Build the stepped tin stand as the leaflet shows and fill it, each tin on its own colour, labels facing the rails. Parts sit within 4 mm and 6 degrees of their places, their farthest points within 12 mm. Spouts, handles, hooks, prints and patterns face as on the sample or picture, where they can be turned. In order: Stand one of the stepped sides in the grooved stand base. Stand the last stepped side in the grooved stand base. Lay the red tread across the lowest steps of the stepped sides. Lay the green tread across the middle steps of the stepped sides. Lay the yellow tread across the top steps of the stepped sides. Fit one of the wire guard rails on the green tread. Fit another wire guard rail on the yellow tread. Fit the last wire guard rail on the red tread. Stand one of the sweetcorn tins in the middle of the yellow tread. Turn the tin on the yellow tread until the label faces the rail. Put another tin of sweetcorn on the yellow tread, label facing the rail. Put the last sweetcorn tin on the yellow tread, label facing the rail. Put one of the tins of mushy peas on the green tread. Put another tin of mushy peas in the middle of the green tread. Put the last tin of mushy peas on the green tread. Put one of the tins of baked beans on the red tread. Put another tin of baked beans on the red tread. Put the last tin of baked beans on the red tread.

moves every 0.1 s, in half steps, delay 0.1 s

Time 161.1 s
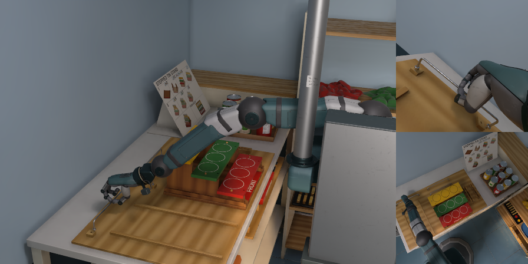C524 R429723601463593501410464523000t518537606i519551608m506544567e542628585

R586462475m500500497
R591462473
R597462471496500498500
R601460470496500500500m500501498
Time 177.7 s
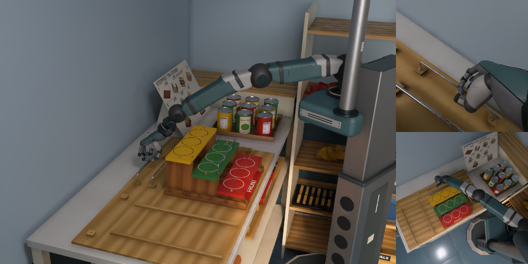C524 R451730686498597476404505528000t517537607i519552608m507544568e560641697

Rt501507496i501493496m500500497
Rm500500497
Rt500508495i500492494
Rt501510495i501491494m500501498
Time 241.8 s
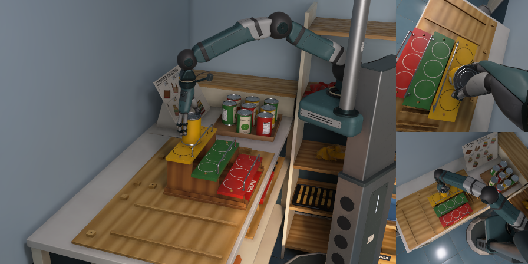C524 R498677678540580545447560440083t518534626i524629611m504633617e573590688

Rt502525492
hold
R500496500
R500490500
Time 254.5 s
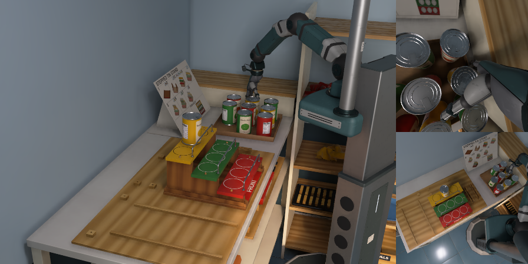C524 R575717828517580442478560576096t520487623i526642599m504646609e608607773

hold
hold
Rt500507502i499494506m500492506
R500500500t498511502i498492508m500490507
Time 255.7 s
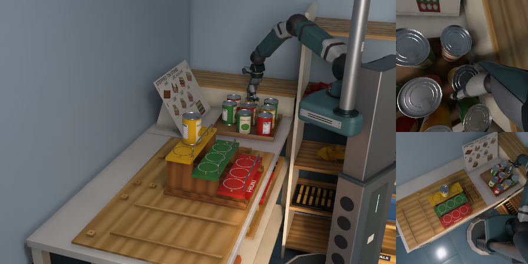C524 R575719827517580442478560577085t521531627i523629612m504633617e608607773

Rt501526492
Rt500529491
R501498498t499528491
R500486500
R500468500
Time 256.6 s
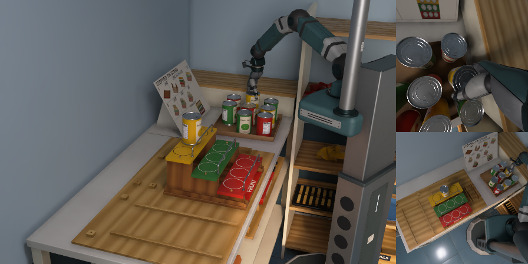C524 R575706827517580442478560577085t517531627i524629612m504633617e610597769

R498406499
R495410491500498500500
R482420464500492500500
R470436438500488500500
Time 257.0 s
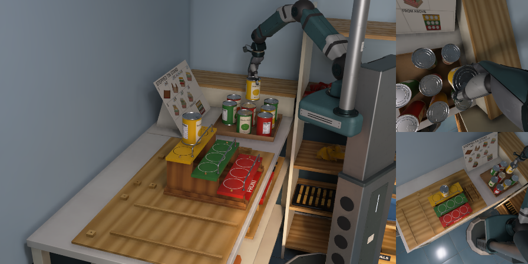C524 R574687826517580442477560576085t517531627i524629612m504633617e612586763

R459456416500486500500
R455472405500484500500
R453480400500482500500
R453482400500482500500
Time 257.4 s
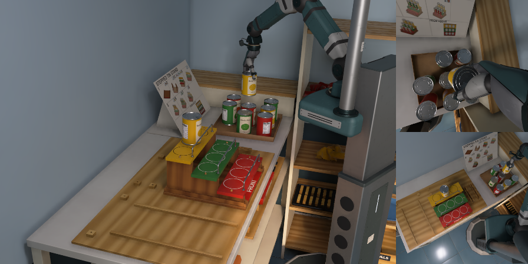C524 R565679808524580445469560573085t517531627i524629612m504633617e609575752

R452480402500482500500
R452480402500482500500
R452480402500482500500
R453482400500482500500
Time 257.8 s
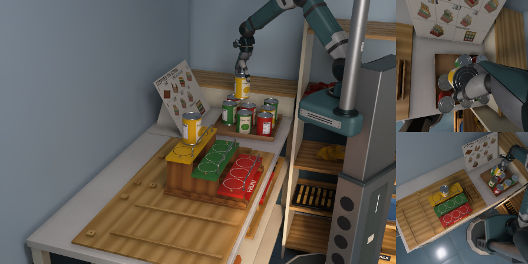C524 R555675787531580448459560568085t517531627i524629612m504633617e606569740

R453482400500482500500
R452480402500482500500
R452480402500484500500
R452480402500484500500
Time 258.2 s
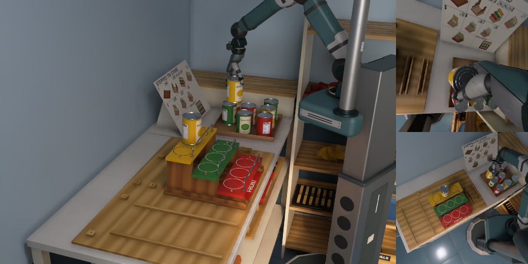C524 R545672766538580453450561562085t517531627i524629612m504633617e603565730

R450480401500482500500
R450480401501482503500
R452482402501482503500
R452482402500482500500
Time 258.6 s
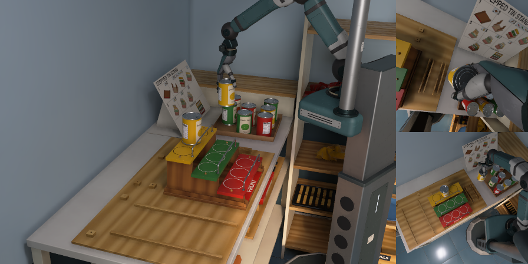C524 R535668745544580458442560555085t517531627i524629612m504633617e600564721

R450480401500482500500
R450480401500484500500
R450480401499484502500
R450480401499482502500
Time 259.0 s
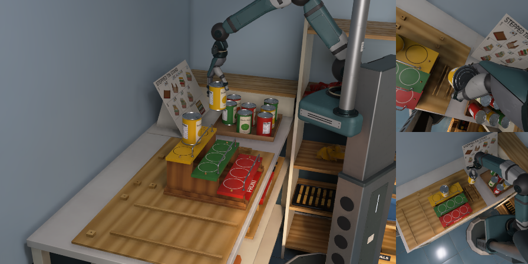C524 R525665725549579464436561547085t517531627i524629612m504633617e596565712

R452480402499482502500
R452482402500482500500
R451486404500482500500
R453494409499484502500
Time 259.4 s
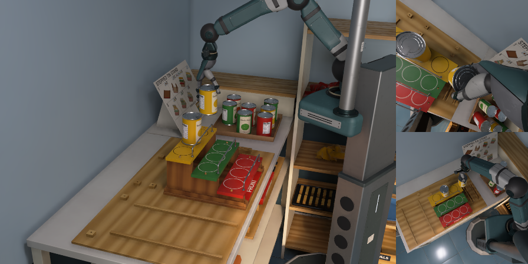C524 R514661704554579471430561538085t517531627i524629612m504633617e589569704

R466512432499488502500
R481526457499494502500
R492520484499498502500
R497506497
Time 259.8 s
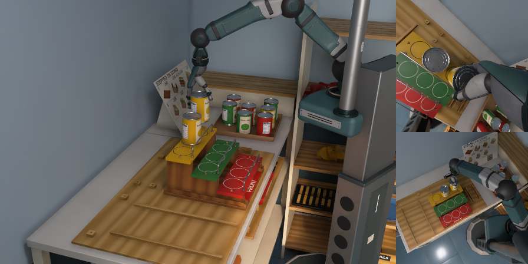C524 R508665691556579476428561532085t517531627i524629612m504633617e584574700

hold
hold
hold
R500502500499504502500
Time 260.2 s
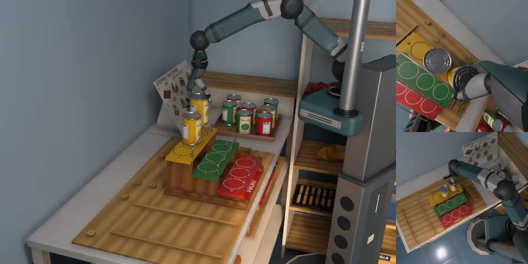C524 R508665691555580476427561532085t517531627i524629612m504633617e584574700

R498508499501508503500
R498526499
R498540499
R500544500
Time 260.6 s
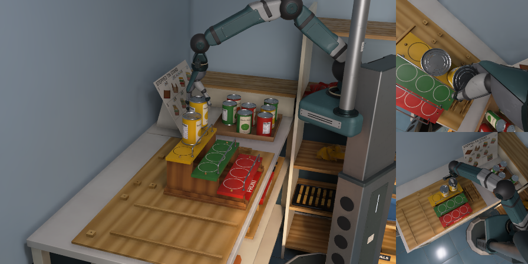C524 R507671691554580474428560535085t517531627i524629612m504633617e583575700

R500538500
R502526501
R502516501
R500506500
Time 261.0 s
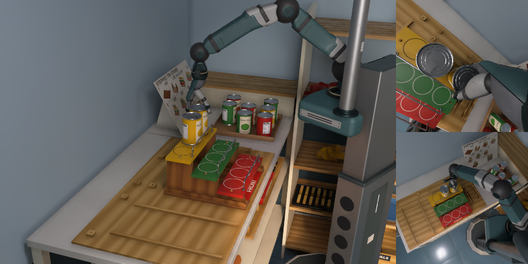C524 R507677691554580474428560535085t517531627i524629612m504633617e581578699

R499502502
hold
R500500500
R500500500500500500500t506504500i501503497m500508495
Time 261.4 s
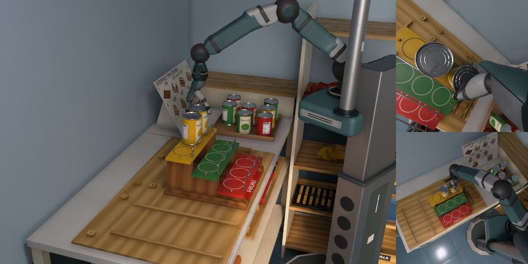C524 R507677691553580474428560535085t517531627i524629612m504633617e581578699

Rt510476500i502505495m500509494
Rt509470499i503505495m500508495
Rt507467496i503505495m500506496
R503502499t500491499i502505495
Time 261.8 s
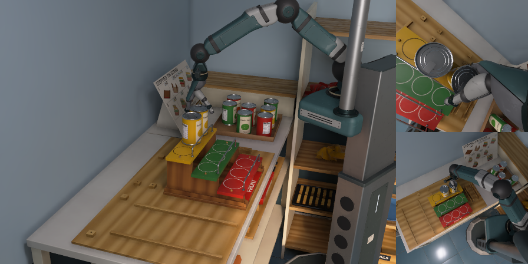C524 R507678691554580474428560535096t527502626i527631610m504643611e581578700

Rt496506501i500506495
Rt495513503i498506495
Ri497505495
Rt498497500i499505495
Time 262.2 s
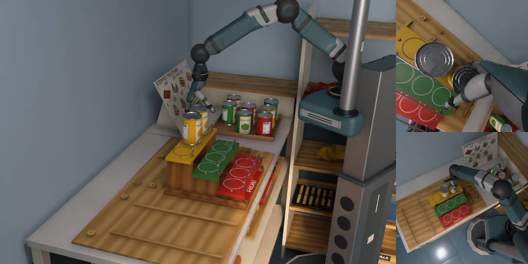C524 R507678691554580474428560535096t522509628i525637605m504645609e581578699

Rt499487498i501505495
Rt499484497
Rt499486497i501502498
Rt499490497i501502498
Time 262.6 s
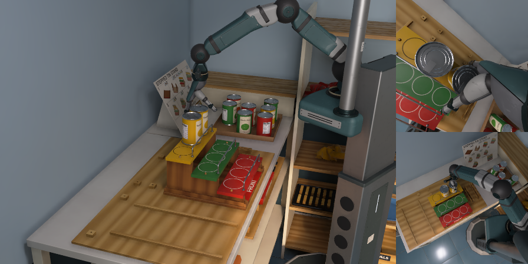C524 R507678691554580474428560535096t521494625i526642600m504645609e581578699

R499494502
R497472501
R500448504t500498500
R518438525500504500500i500501499
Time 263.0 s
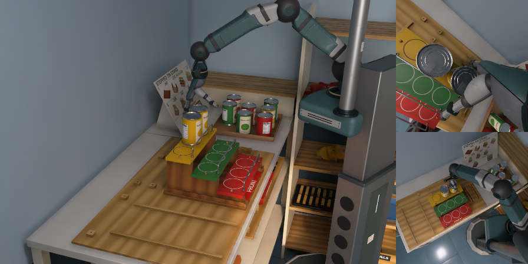C524 R507672691554580474428560535096t520488623i527642599m504645609e582576700

R538444548500508500500
R556472569500512500500
R564500581501514498500
R566516586501514498500
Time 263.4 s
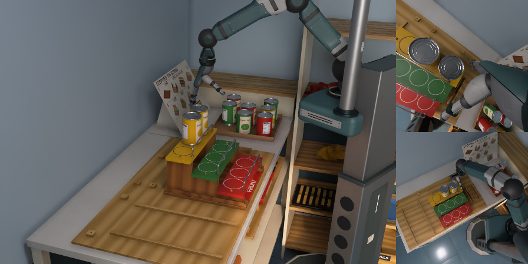C524 R518666704551580469431560541096t521487623i527643598m504645609e592567705

R566522586501514498500
R567526584500514500500
R567526584500514500500
R565526583500514500500
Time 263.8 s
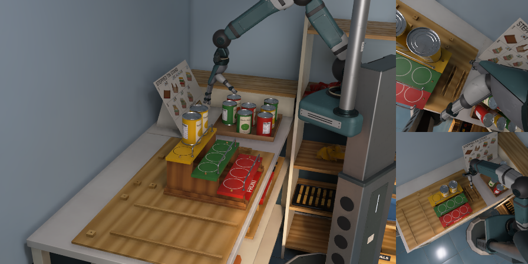C524 R532671722548580464435560548096t521487623i527643598m504645609e599563712

R565528583500514500500
R567528584500514500500
R567526584501514498500
R565526583499514497500
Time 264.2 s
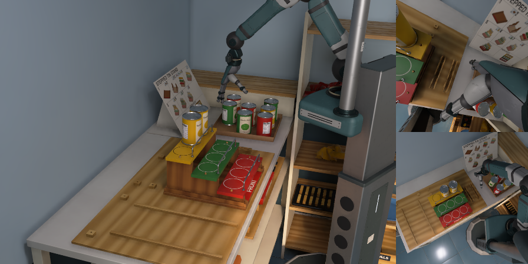C524 R546677739544580459441560554096t521487623i527643598m504645609e604561719

R565528583500514500500
R565528583500514500500
R565526583500514500500
R565528583500514500500
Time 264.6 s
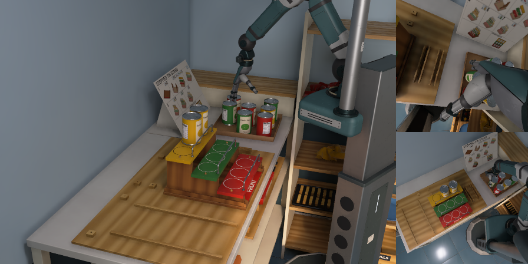C524 R559683756539580455448560560096t521487623i527643598m504645609e608562728

R565528583500514500500
R565526583500514500500
R566526586500514500500
R566528586500514500500
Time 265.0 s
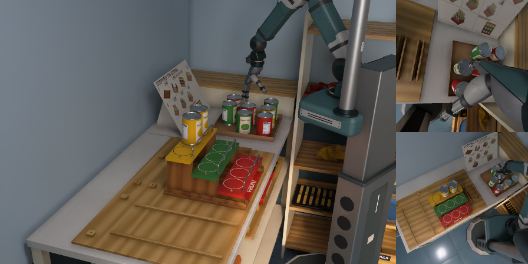C524 R573688774534580450455560565096t521487623i527643598m504645609e612565738

R565528583500514500500
R562526584502514501500
R561526582502514501500
R554522568500512500500
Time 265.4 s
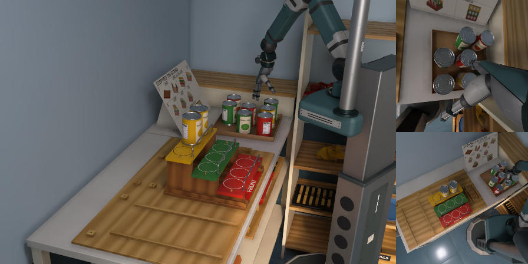C524 R586694791529580447462560570096t521487623i527643598m504645609e616570749

R539516551500508500500
R521508528502504501500
hold
R500500500
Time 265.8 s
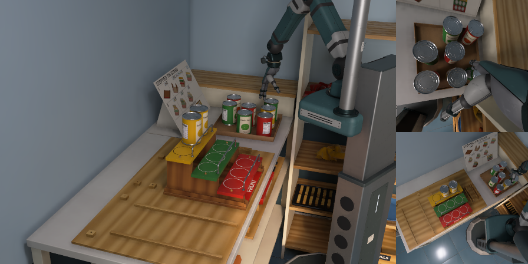C524 R592696798527580446465560572096t521487623i527643598m504645609e619572754

hold
Ri499497503
hold
Ri499497503
Ri500499501
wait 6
R499522497
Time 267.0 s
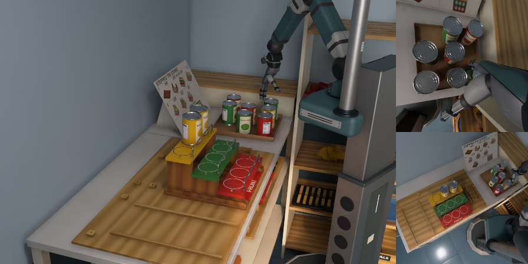C524 R592696798527580446464560572096t521487623i526640601m504645609e619572754

R499544497
R499560497
R500564500
R500566500
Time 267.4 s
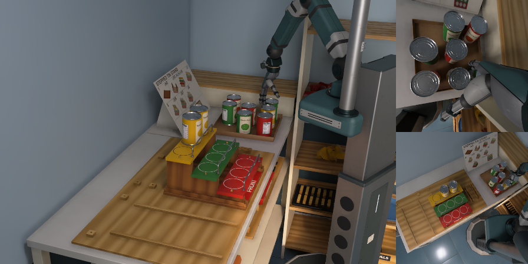C524 R592706798527580446465560571096t521487623i526640601m504645609e616578759

R500562500
R502548496
R502534496
R503518497
